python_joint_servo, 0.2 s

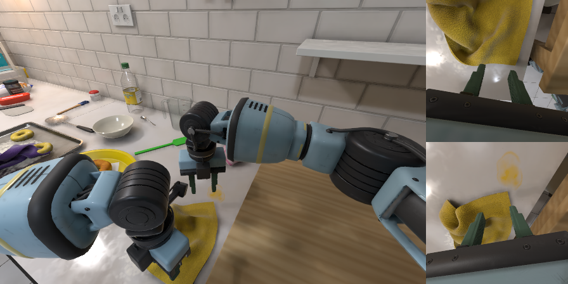R joints 120 12 -88 74 -93 92 64, 582 -41 851, 0 -1 -100, -4 -100 1, 45. L joints 116 25 -86 117 85 -94 48, 408 56 838, 0 1 -100, -70 -71 0, 42. Torso joints 330. Base. Head -9 34. Camera 226 -13 1249, 82 -12 -57, -15 -99 0
right.servo_j([2.100, 0.218, -1.529, 1.288, -1.615, 1.600, 1.110])
right.gripper.move(0.045)
left.servo_j([2.016, 0.428, -1.499, 2.045, 1.485, -1.645, 0.834])
left.gripper.move(0.042)
torso.move(0.330)
base.move(0.000, 0.000, 0.000)
head.move(-0.151, 0.601)

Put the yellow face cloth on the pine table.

right.servo_j([2.052, 0.220, -1.550, 1.286, -1.647, 1.550, 1.058])
left.servo_j([1.983, 0.399, -1.543, 2.032, 1.434, -1.606, 0.916])
head.move(-0.153, 0.601)
